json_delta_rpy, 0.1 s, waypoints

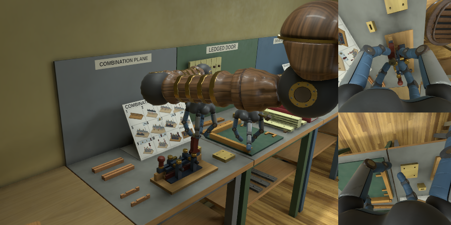R 629 -254 114, 0 0 -100, 72 69 0, 30, tips 0 -25 179, 147 0 157, 0 25 179, -146 0 157. L 716 -18 172, 1 1 -100, -76 -65 -1, 48, tips 0 30 178, 30 2 178, -4 -37 181, -30 0 179. Base. Camera -247 854 728, 76 -55 -33, -58 -81 1

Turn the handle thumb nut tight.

{"right": {"position": {"x": 0.4, "y": -1.2, "z": -0.6}, "rotation": {"roll": 0.1, "pitch": 0.1, "yaw": -0.9}, "thumb": {"thumb_x": 0.0, "thumb_y": -0.3, "thumb_z": 0.0}, "index": {"index_x": 0.9, "index_y": 0.0, "index_z": -0.7}, "middle": {"middle_x": 0.0, "middle_y": -0.2, "middle_z": 0.0}, "ring": {"ring_x": 0.5, "ring_y": 0.0, "ring_z": 0.1}}, "left": {"position": {"x": 17.4, "y": -8.5, "z": -0.4}, "rotation": {"roll": -0.2, "pitch": 0.1, "yaw": -0.2}, "grip": 0.21, "thumb": {"thumb_x": 0.0, "thumb_y": 0.7, "thumb_z": 0.6}, "index": {"index_x": -1.2, "index_y": 0.9, "index_z": 0.2}, "middle": {"middle_x": 5.2, "middle_y": 7.3, "middle_z": -2.1}, "ring": {"ring_x": -0.4, "ring_y": 0.1, "ring_z": 0.1}}, "base": {"forward": 0.0, "left": -0.3, "turn_left": 0.0}}
